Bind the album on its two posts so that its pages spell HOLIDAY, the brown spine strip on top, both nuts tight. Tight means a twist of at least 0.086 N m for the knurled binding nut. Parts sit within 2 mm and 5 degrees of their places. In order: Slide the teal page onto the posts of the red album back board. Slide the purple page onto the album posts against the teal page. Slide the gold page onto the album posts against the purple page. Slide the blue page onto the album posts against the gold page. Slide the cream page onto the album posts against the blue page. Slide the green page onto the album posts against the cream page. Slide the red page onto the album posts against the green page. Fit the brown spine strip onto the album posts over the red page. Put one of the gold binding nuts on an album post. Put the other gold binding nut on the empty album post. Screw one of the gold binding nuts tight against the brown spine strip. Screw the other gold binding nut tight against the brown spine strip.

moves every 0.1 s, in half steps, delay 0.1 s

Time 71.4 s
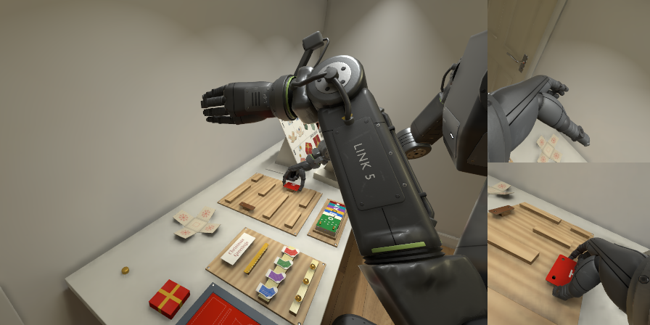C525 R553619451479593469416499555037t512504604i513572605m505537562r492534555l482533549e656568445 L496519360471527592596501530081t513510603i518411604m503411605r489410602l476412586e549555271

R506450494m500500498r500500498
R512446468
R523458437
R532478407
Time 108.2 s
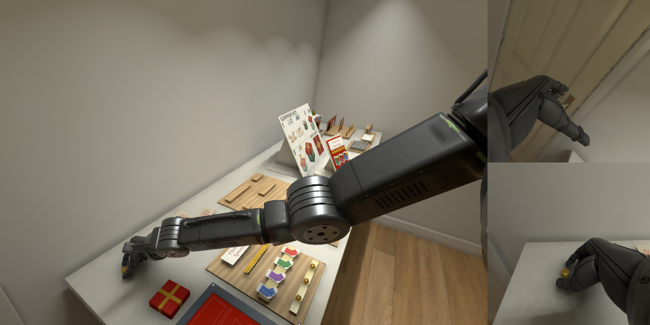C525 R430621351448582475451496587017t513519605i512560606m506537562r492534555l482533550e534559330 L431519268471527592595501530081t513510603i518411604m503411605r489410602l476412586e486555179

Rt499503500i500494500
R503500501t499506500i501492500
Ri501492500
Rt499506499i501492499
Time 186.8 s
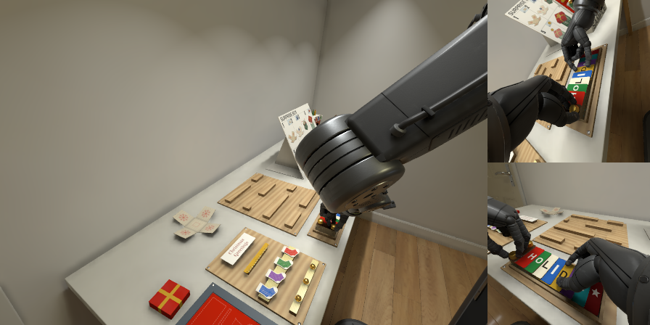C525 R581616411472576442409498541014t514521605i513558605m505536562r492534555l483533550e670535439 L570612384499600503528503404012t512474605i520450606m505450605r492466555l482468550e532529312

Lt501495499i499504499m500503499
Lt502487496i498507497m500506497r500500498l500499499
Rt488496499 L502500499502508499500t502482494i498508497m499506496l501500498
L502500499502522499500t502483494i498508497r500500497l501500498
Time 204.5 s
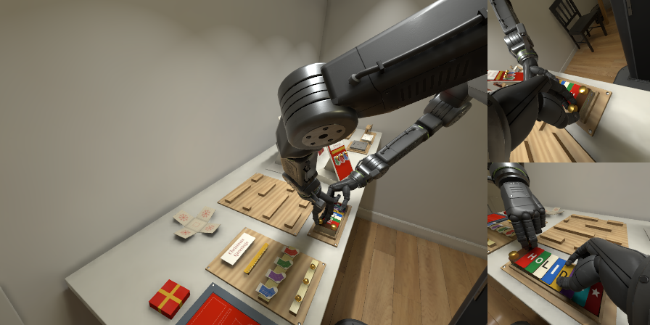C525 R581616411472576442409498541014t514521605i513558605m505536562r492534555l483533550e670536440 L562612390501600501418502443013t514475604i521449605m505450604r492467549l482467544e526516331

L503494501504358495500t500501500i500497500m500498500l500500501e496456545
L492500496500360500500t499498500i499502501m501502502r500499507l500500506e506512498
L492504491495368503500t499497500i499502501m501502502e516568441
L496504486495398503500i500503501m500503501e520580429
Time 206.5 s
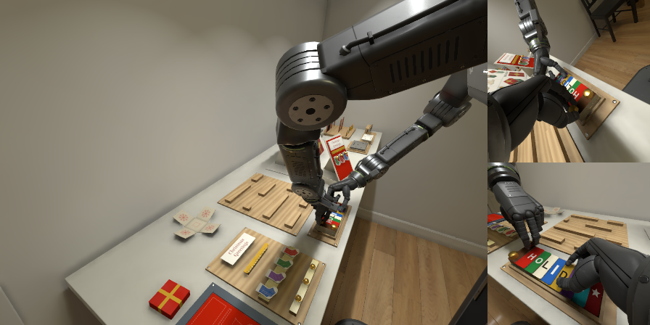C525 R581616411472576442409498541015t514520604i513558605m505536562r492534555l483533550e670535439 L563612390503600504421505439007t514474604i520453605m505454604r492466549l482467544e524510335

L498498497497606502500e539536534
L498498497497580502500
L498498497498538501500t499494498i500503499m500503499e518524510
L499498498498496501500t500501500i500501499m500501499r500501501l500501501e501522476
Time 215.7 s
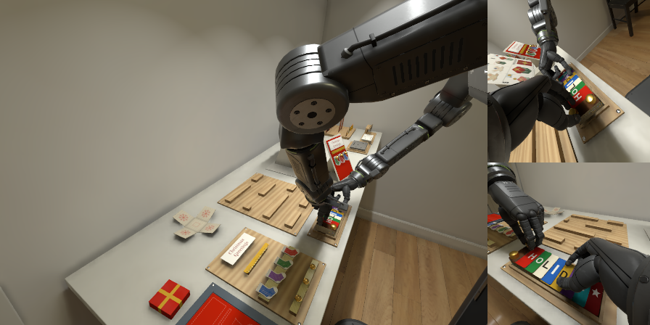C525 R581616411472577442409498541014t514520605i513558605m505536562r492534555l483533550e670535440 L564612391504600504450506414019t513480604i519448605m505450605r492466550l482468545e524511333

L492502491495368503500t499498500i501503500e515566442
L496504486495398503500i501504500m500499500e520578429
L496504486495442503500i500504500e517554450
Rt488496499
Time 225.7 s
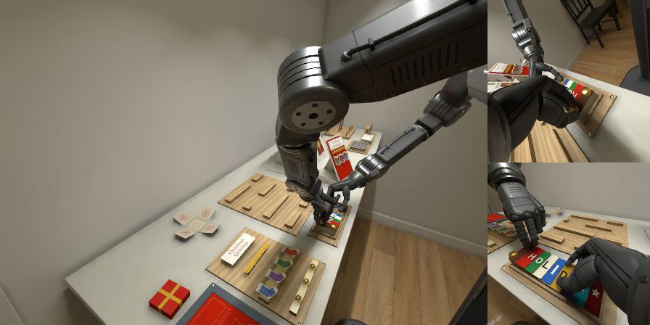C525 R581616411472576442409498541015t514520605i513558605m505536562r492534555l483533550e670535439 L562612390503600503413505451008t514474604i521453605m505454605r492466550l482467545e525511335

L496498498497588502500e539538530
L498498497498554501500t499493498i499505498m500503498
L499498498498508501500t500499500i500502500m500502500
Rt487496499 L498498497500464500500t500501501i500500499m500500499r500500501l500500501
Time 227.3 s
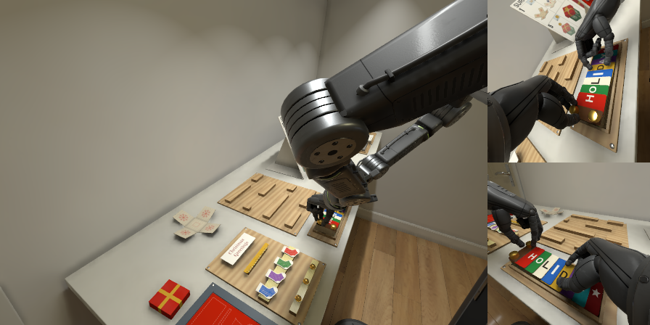C525 R581616411472576442409497541015t514520604i513558605m505536562r492534555l483533550e670536439 L562612390499600503526503404013t512478604i521453606m506452607r492466556l482468550e527521324

Lt501485496i498507497m499509496l501500498
Lt501487496i498508496m499509495r500500497
Rt488496499 L501500497500506500500l501500498
L499500498500520500500r500500498l501500498e496500486
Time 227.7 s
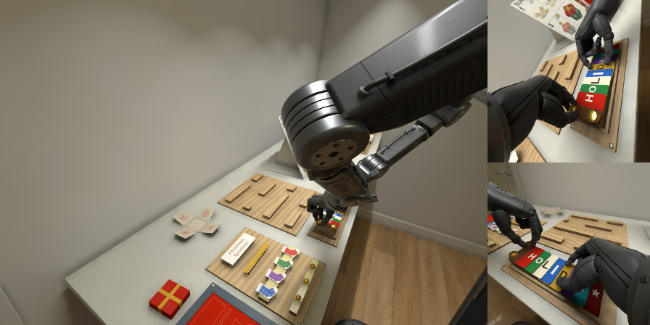C525 R581616411472576442409498541015t514520605i513558605m505536562r492534555l483533550e670536440 L562612390499600503526504404008t513473604i520453606m505453606r492466553l482467548e527521324

L499500498500540500500r500500498e492496477
L499498498500572500500r500500498l500500498
L499498498500600500500
L499498498500622500500t499489496m500508497r500500498l500500498
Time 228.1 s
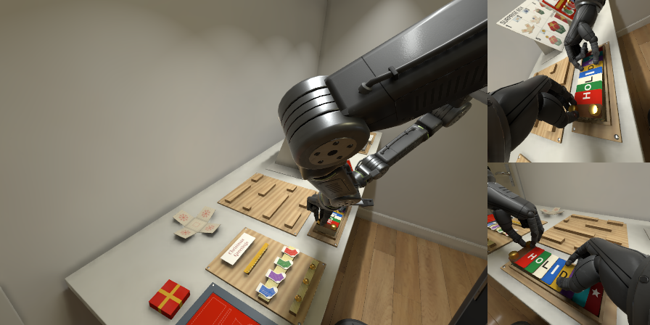C525 R581616411472576442409497541015t514520604i513558605m505536562r492534555l483533550e670536439 L562612390500600503496503400007t514473604i520453605m505453605r492467551l483467546e526520322

L499498498500632500500
L499498498500636500500e508462578
L499498498500634500500m499506497r500499498l500499499e523494564
L498498497498628501500e534522545
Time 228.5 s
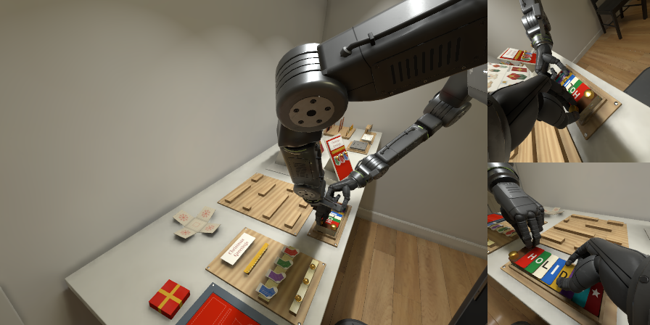C525 R581616411472576442409498541015t514520604i513558605m505536562r492534555l483533550e670536439 L563612390503600504425504434008t514474604i520454605m506454605r492467549l482467544e524510334

L496498498498614501500e540538536
L496498498498588501500e538536528
L496498498498554501500t499492498i499505499m500504498e527528516
L497498499498510501500t500499500i500501500m500501500e507520486
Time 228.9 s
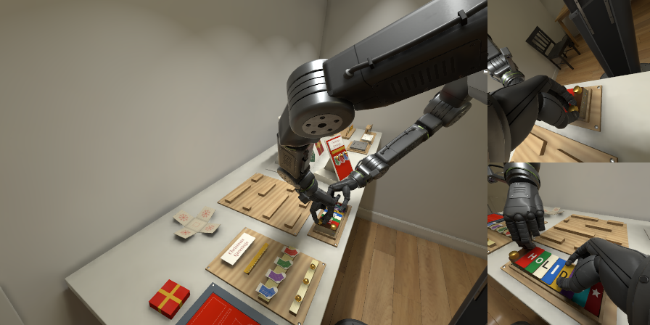C525 R581616411472576442409497541015t514520604i513558605m505536562r492534555l483533550e670536439 L562612390504600501400504494007t514473603i520453605m505454605r492466548l482466544e530515341

L497498499498464501500t500502501i500500499m500500499
L498500497500418500500t500502500i500500499m500500499
L498500497500386500500t500503499i499499499m500499499
L502498499502368499500t500503500i499498500m500498500
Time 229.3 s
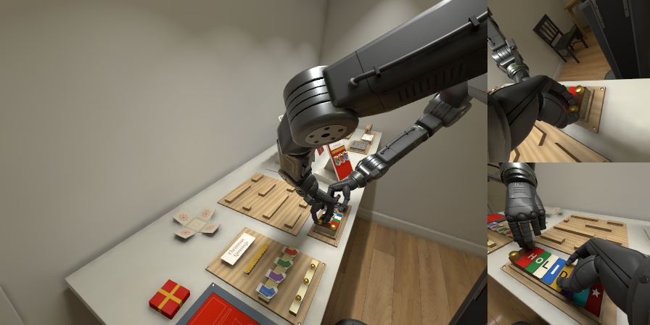C525 R581616411472576442409497541015t514520604i513558605m505536562r492534555l483533550e670536439 L562612390503600501406503467011t514475604i520451605m505452605r492466548l482466544e529517335

L504496502502360496500t500503500i499498500m500498500e472440516
L503494501503358498500t500501500i500498500m500498500e489456534
L498498497500360500500t498500501i500503500m501504500r500500508l500501507e501506494
Rt488497500 L494502492497368502500t499499500e515562442
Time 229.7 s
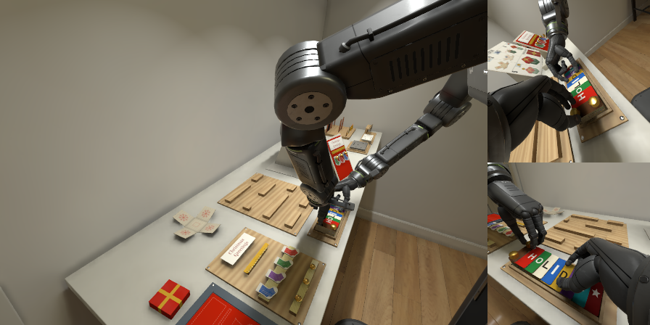C525 R581616411472576442409498541015t514520604i513558605m505536562r492534555l483533550e670535439 L563611391503600505464506407019t514481604i520448605m505449605r492466548l482466544e524509334

L497504488497388502500t499499500i500504500m500505500e528588419
L497504488497428502500i500505500m500506500e526568437
Lm500501499
Lt500497500i500501499m500503498
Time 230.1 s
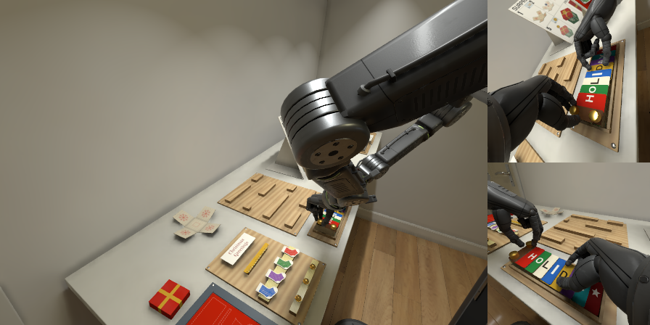C525 R581616411472576442409497541014t514521605i513558605m505536562r492534555l483533550e670535439 L562612390499600504524504403014t512480604i520452606m506453607r492466556l482467550e527521324

L502502496500504500500t501491499i499503498m499505497r500500499l500500499
Rt488496499 L502500496500518500500t501486497i498506497m499508496r500500497l501500498e495498489
L501500497500540500500t501486496i498507497m499509496
L501500497500572500500i498509497m499510495l501500498
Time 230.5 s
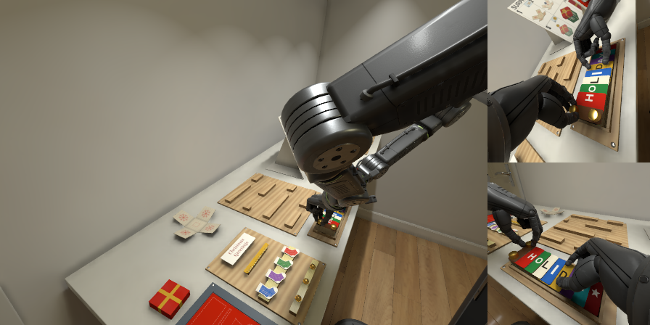C525 R581616411472576442409498541015t514520605i513558605m505536562r492534555l483533550e670536440 L562612390499600503520503402009t513474604i520452605m505454606r492466554l482467549e527522322

L501498497500600500500m499509496r499500498l500500498
L501498497500622500500r499500498l500500498
L501498497500632500500r500500498l500500498
L499498498500636500500e510466573
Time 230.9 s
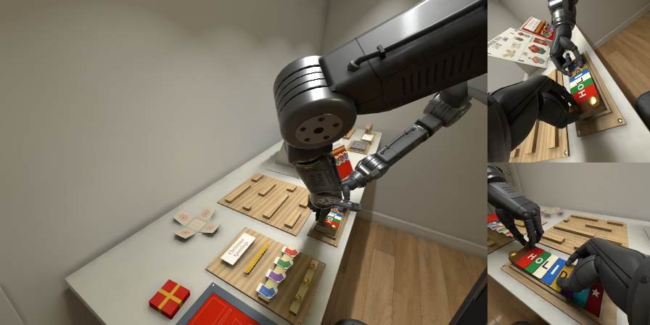C525 R581616411472576442409498541015t514520604i513558605m505536562r492534555l483533550e670536440 L562612390501600504459504409007t514474604i520453605m504456605r491466552l482467547e524514327

L499496498499634498500t498488496m501506497r500500498l500500498e522496559
L498498497497630499500e534524545
L497498495498616501500e540540536
L497498495498588501500r500499498l500499498e538536528
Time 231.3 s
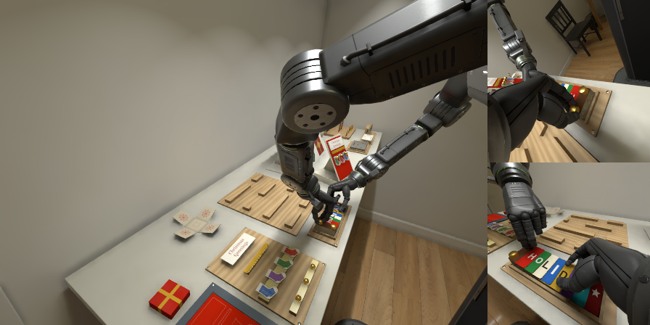C525 R581616411472576442409498541015t514520604i513558605m505536562r492534555l483533550e670536439 L563612390504600502405504468007t514475604i520453605m505456605r492466550l482467545e527512338

L497498495498554501500t499492498i499506498m500504498r500500499l500499499e528528513
L497498495498508501500t500499500i500502499m500502499r500500501l500500501e507520486
L497500495498464501500t501501500i500500499m500501499l500501501e486512457
L497500495501418502500t501502500i499499499m500500499r500500501
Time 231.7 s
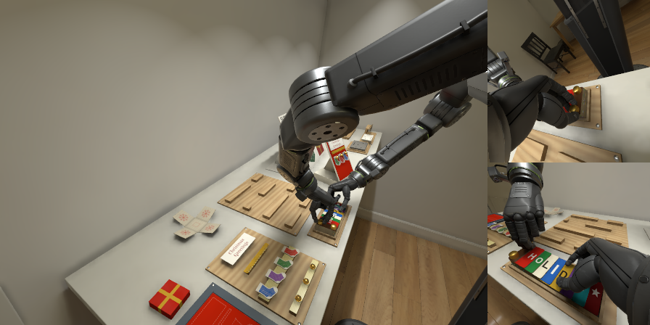C525 R581616411472576442409497541015t514520604i513558605m505536562r492534555l483533550e670536439 L562612390504600500400504494009t513475604i520452606m505454606r492466549l482467544e532518340

L498500497501386502500t501503500i499499500m500500499
L501498497500368500500t500503500i499498500m500499499
L506496501502360496500t500504500i500494500m499495499r500500501l501500501e473434528
L503496501504358495500t499502500i500494500m499492499r500501502l501501502e489450541
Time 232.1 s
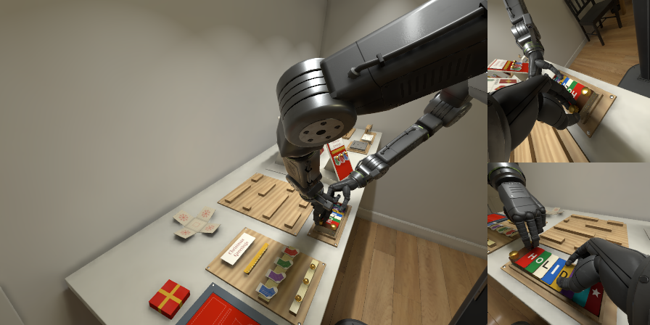C525 R581616411472576442409497541014t514520604i513558605m505536562r492534555l483533550e670536439 L562612390502600502427502432015t514478604i520449605m506451606r492466550l482467545e525515330

L492500496500358500500t499499501i500504500m500499500r500500506l500500505e502498506
L492502491497366502500t499498500i500505500m500499500r500500505e513556451
L497504488495386503500i500506500m500499500l500499503e524584424
L498504487497428502500t500499500i500506500e523566440
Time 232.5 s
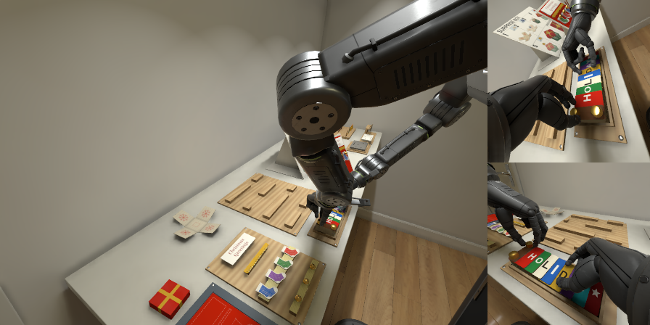C525 R581616411472576442409498541015t514520604i513558605m505536562r492534555l483533550e670536439 L562612391501600505504505400019t512480605i520450605m505447605r492466555l482467549e524513332

Le513534470
Lt500499500i500502499
L499500498t500494499i499503498m500503499r500500499
Lt501489497i498506497m500505498r500500497l500500498
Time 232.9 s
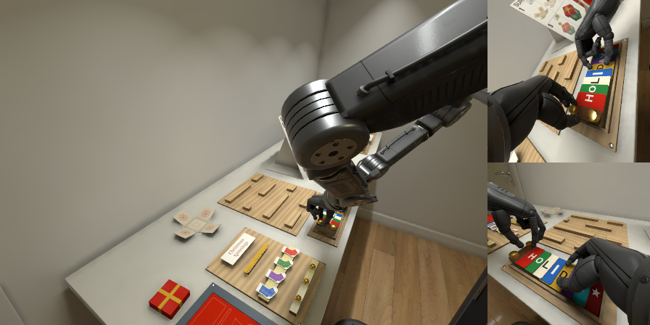C525 R581616411472576442409498541015t514520604i513558605m505536562r492534555l483533550e670536439 L562612390499600503526504403018t513479604i520452606m505445605r492466556l482467550e527521324

Rt488496500 Lt501485496i498508497m500507498l501500498
Lt501489497
Lt501489497i498510497m500504499r500500498l501500498
L499500498500512500500t501486495i498512495m500505498r500500498e496496493
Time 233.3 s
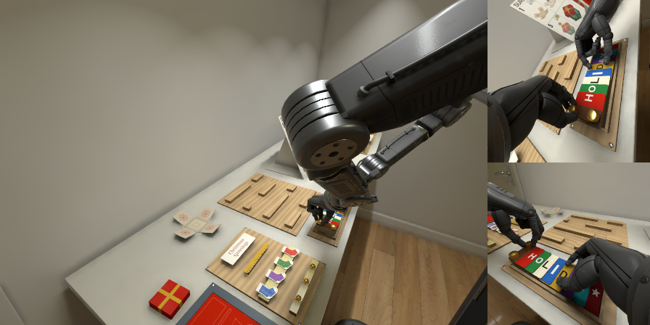C525 R581616411472576442409497541014t514520605i513558605m505536562r492534555l483533550e670536440 L562612390499600504526504403009t513472603i520452605m505450603r492466553l483467548e527521324

L499500498500528500500t501485495i497513495m500505498r500500498l500500498e494494487
L497500499500560500500t502483494i497513495m500507498r500500498l500500498e486484486
L498498501500590500500r500500498
Rt488495499 L497498499500614500500m500506498r500500498l500500498
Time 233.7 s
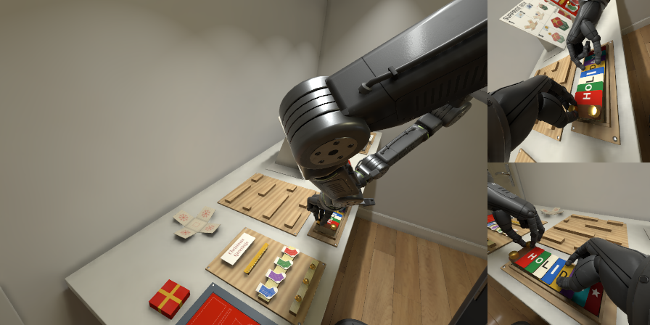C525 R581616411472576442409497541014t514521605i513558605m505536562r492534555l483533550e670535439 L562612390500600503502503400007t513473604i520454605m505452604r492466550l482467546e526520323

L497498499500628500500r500499498
L499498498500634500500
L500498500500636500500e518480572
L500498500500630500500e530512552
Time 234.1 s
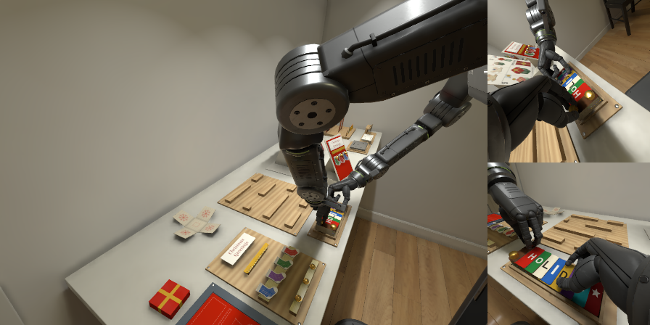C525 R581616411472576442409498541015t514520604i513558605m505536562r492534555l483533550e670536439 L562612390502600504431504428007t514473604i520454606m505452604r492466548l482467544e524511332

L497498499498622501500t500481493r499499499l500499499e540536538
L496498498497600502500e540538531
L496498498497570502500t499484494i498510496m500503498
Rt488496500 L497498499498526501500t500494498i499504498m500502499e516522499
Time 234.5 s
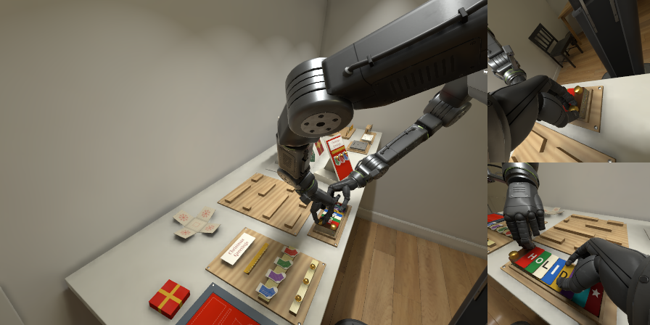C525 R581616411472576442409497541015t514520604i513558605m505536562r492534555l483533550e670536439 L562612390504600501401504491007t514472604i520453606m505452604r491465547l482466543e530515340

L498498501500484500500t501502500i500500499m500502499r501501501l500501501
L499500498500436500500i499499500m500501500
L499500498501396502500t501503501i499499500m500500499
L499500498501372502500t501503500m500499499
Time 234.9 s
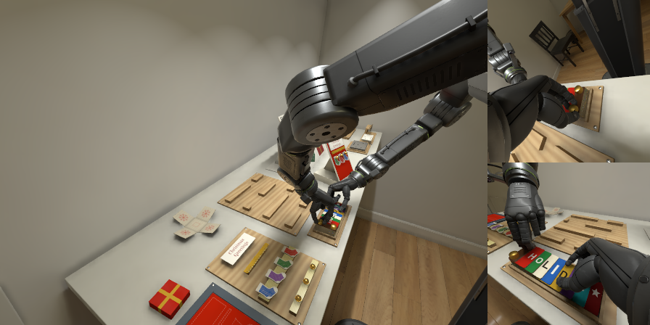C525 R581616411472576442409497541015t514520605i513558605m505536562r492534555l483533550e670535439 L562612390503600501403503475011t514474604i521451606m505451604r492466548l482467544e530517337

L503498501502362499500t501504500i499497499m500497499
L504496502502358496500t500502500m500497500e483450528
L500496500503358498500t498499501i500503500m500498502r499500505l501500504e497490509
L496500493498364501500t498499500m500501502r499500507l501500506
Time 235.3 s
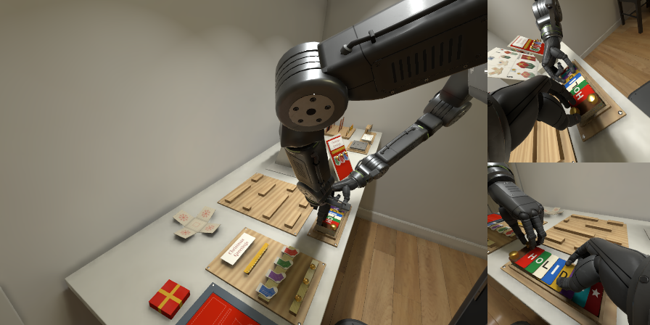C525 R581616411472576442409498541015t514520605i513558605m505536562r492534555l483533550e670535440 L563612391503600504456505410019t514480604i520449605m506447604r492466549l482467544e524510334

L497504488497376502500i500505500m500503501
L500502488497414502500i500506499m500505500r500500503
L500502493498456501500i500502500m500505500l500500501
Rt488495499 Lm500505500
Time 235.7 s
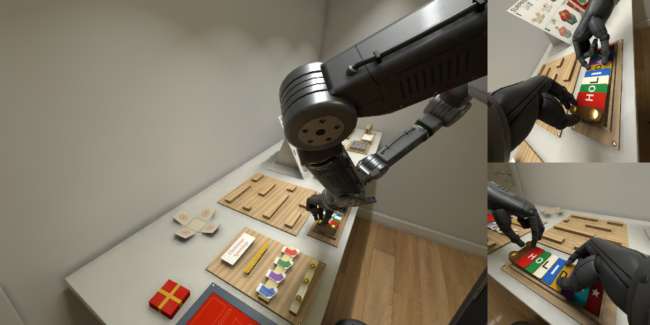C525 R581616411472576442409498541014t514520605i513558605m505536562r492534555l483533550e670535440 L562612390499600503523503403014t513478604i521452606m506451605r492466555l482467550e526516330

Lt500496499i498505498m500501499
L501500497500512500500t501488497i497508497m499504497r500500498l500500498
L502500496500530500500t502482494i497512495m499507495
L502500499500560500500t502482494i497513495m499508496r500500497
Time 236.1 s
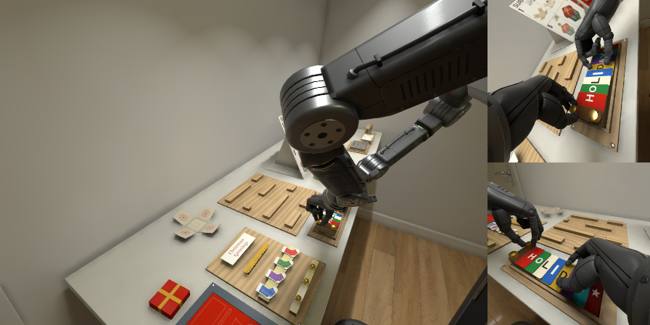C525 R581616411472576442409498541015t514520604i513558605m505536562r492534555l483533550e670536439 L562612390499600503522503403009t513474603i520453606m505452605r492466554l482467549e526517330

L500500500500590500500i497514494m500508496l501500498
L500498500500616500500r500500498
L499498498500630500500t501483494i496511495r500500498l501499498
L498498497500628500500t501482494i496510496m499507497r500500498l500500498
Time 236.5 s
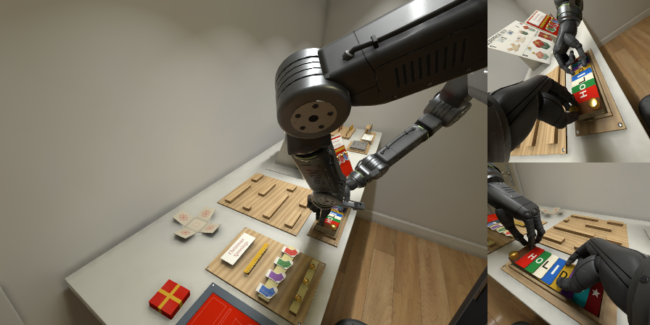C525 R581616411472576442409497541015t514520604i513558605m505536562r492534555l483533550e670536439 L562612390501600504467504406007t513474604i522455605m506454604r492466552l483467547e524512331

L498498497500616500500e512510514
Rt488496500 L498498497500588500500i497512495r500500498l500500498
L498498497500560500500
L499500498500534500500e509510506
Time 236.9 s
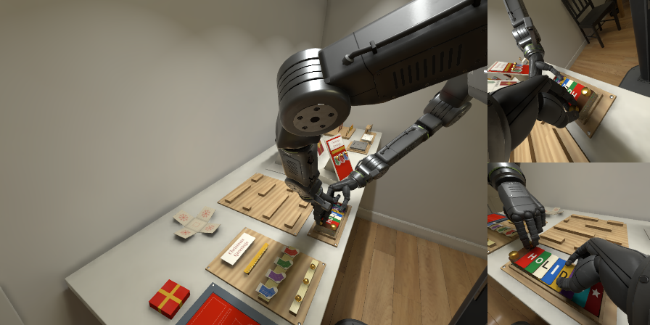C525 R581616411472576442409497541015t514520604i513558605m505536562r492534555l483533550e670535439 L562612390503600502416504445007t514473604i520453606m505453604r492466550l482467545e525512334

L499500498i497514494r500499498l500499499
hold
hold
L499498498500488500500t499486495i496510496m500506497
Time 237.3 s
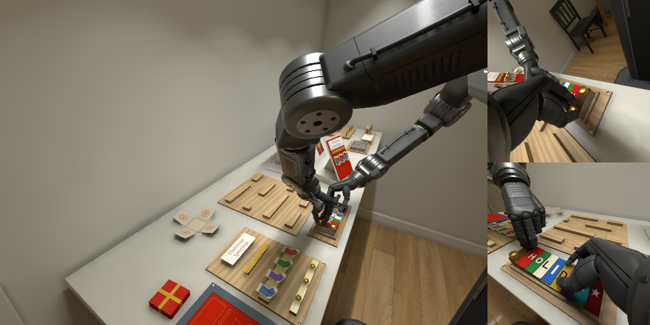C525 R581616411472576442409497541015t514520605i513558605m505536562r492534555l483533550e670535439 L562612390503600502411504454006t514472604i523454606m505453605r492465548l482466544e526513335

L499498498500470500500t499494499i498504499m500503499
L499498498500442500500t500501500i500499500m500499500
L501500497500420500500t501501500i500499500
L502500499500406500500t501502500i500498500m500499500
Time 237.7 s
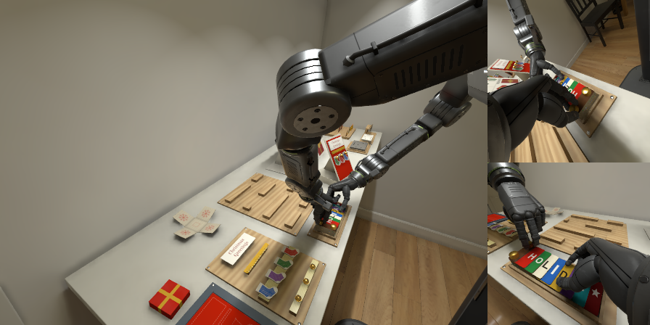C525 R581616411472576442409498541015t514520605i513558605m505536562r492534555l483533550e670535439 L562612390503600502425504434009t513473604i523453606m505451605r492465548l482466543e525512333

Rt488495499 L502498499500400500500t501502500i499498500m500498500
L502498499500398500500t501504500i500495500m500495500r500500501l500500501e502516482
L501500497501400502500t499500501i498501500m501502500r500501508l500502507e510550450
L499502496498404501500t499500500i498508499m501504500e522574428
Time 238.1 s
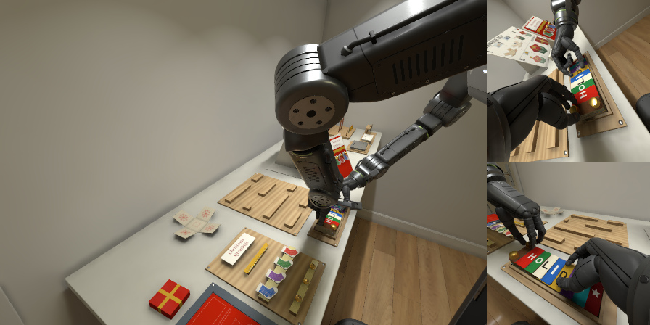C525 R581616411472576442409498541015t514520604i513558605m505536562r492534555l483533550e670535439 L562612390502600504478504403016t514477604i522449606m505448605r492466548l482466544e524511332

Rt488496499 L498502494498414501500t499499500i498508499
L499500496498442501500i499506499m500503500
Lt500491498i498505498m499503498r499500500l500499499
L499500498501492502500t501484496i497509496m499508496r500500498l501500498
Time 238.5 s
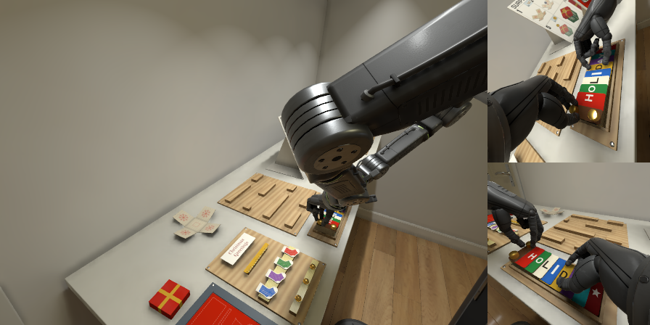C525 R581616411472576442409497541015t514520604i513558605m505536562r492534555l483533550e670536439 L562612390500600503525503403012t513476604i522453606m506451606r492466555l482468550e527522322

L498502497501502502500t502479493i496512495m499510494l501500498
L498500497501516502500r500500497l501500498e496498493
Rt488497500 L497500499501536502500i496512495m500511494l501500498
L496500501501566502500m500512495r500500498
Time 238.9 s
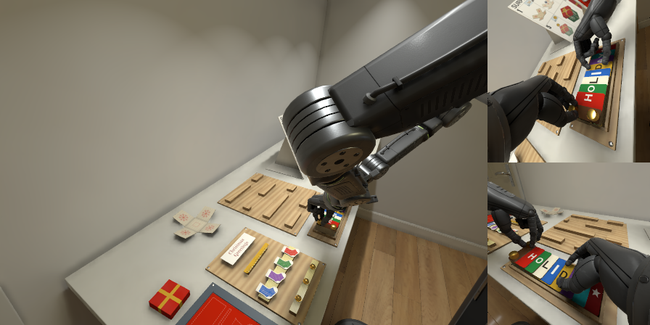C525 R581616411472576442409497541015t514520604i513558605m505536562r492534555l483533550e670536439 L563612390499600503521503402006t513471604i521454606m505451605r492467553l483467548e528522321

L496500501500594500500r500500498l500500498
L497500499502618499500t500482494r500500498l500500498
L497498499502630499500
L497498499500626500500t497481493m499509495r500500498l500499498
